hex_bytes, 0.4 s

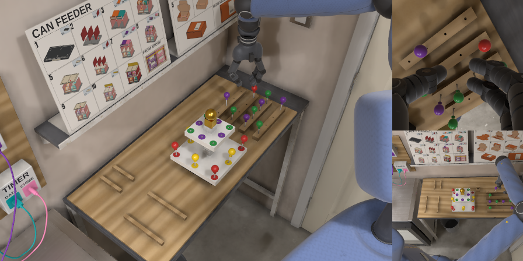R 198 936 1203, 6 100 3, 97 -6 23, 29, tips 0 -27 177, 15 25 178, -15 25 178. Base. Camera 1091, 1 71 70, 100 -1 0

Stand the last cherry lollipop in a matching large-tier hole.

944A189F77EA804639CF3800800800800800800800800800800800800
